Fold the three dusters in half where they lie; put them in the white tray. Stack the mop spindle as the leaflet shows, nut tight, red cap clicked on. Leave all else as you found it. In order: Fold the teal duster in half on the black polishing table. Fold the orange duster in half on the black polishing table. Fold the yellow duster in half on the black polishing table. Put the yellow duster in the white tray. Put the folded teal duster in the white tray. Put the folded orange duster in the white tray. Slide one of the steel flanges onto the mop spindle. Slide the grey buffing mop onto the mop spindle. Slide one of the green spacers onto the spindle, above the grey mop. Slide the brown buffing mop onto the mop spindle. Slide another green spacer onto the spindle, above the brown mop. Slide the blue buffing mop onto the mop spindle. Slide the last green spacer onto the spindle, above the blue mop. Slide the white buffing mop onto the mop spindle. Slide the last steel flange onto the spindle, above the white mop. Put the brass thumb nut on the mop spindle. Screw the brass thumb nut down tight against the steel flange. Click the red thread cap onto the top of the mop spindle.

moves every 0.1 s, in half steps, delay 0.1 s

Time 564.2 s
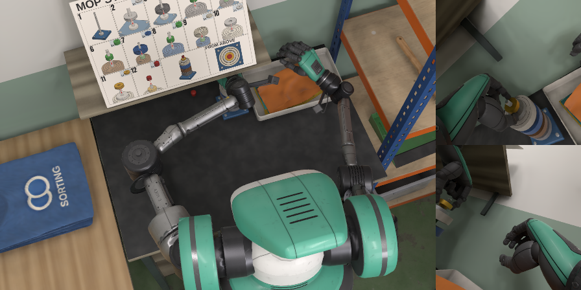C566 R538896499422534553477406525020t515529624i521564625m504565625r488564622l472567609e582889389 L495886474491597524532526409018t515478624i515433626m506456566r490458559l478459554e438846389

Lt500491498i501509498m500500501l500500501
Lt500500499i500500499m500500502r500500502
Lt500505500i500495500m500500503l501501502
Lm500500503r500501503l501501502
Lm500500503l501500502
Lr500500502l500500502
Lm500500502r500500502
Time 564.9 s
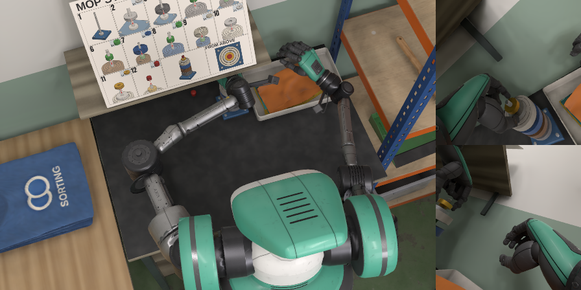C566 R538896499422534553477406525020t515529624i521564625m504565625r488564622l472567609e582889389 L495886474491597524532526409025t515483625i515428626m506456571r490459563l479460557e438846389

Lt500498500i500503500l500500501
Lt501493499i501507499l501500501
Lt501488499i501512499m500500501r500500501
Lt501487498i501512498
Lt498489499i502511498l500500501
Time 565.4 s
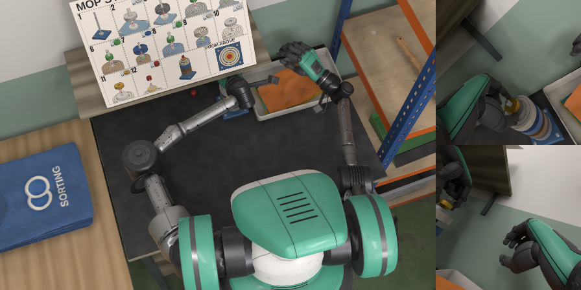C566 R538896499422534553477406525020t515529624i521564625m504565625r488564622l472567609e582889389 L495886474491597524532526409018t515478624i515433626m506456572r490459564l479460558e438846389

Lt496489498i503511497m500499501r500500501
Lt495489498i504511497
Lt495488498i506512497
Lt495487498i506512497
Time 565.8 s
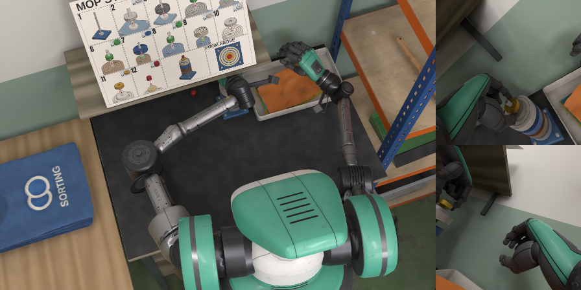C566 R538896499422534553477406525020t515529624i521564625m504565625r488564622l472567609e582889389 L495886474491597524532526409017t509477624i520434626m506456573r490459565l479460559e438846389

Lt496485499i505513497
Lt497485499i503513497
Lt498486499i500513497
Lt500487499i498512497m500500501
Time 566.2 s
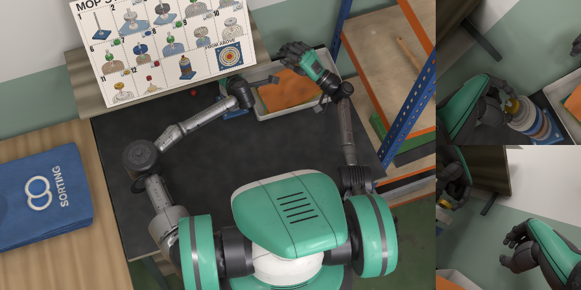C566 R538896499422534553477406525020t515529624i521564625m504565625r488564622l472567609e582889389 L495886474491597524532526409008t501471625i530439625m506456573r490459565l479460559e438846389

Lt495500500i503500500
Lt494503500i504497501
Lt497504500
Lt504507500i496493500
